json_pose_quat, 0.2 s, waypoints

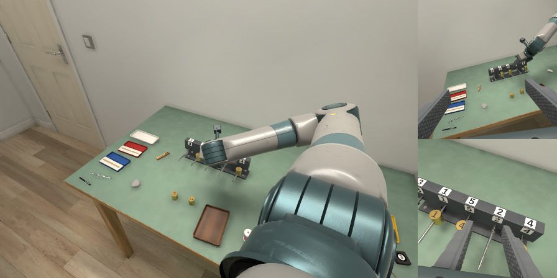R 428 -648 133, 27 -66 -70, -93 -38 -1, 50. L 639 -8 437, 0 -95 -30, -100 2 -4, 128. Camera 103 -74 744, 44 -65 -62, -83 -56 0
{"right": {"position": [0.428, -0.648, 0.133], "rotation": [0.212, 0.766, -0.515, 0.322], "gripper": 0.050}, "left": {"position": [0.639, -0.008, 0.437], "rotation": [0.411, 0.556, -0.583, 0.427], "gripper": 0.128}}

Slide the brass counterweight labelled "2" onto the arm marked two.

{"right": {"position": [0.374, -0.656, 0.123], "rotation": [0.214, 0.766, -0.517, 0.317]}, "left": {"position": [0.640, -0.007, 0.436]}}
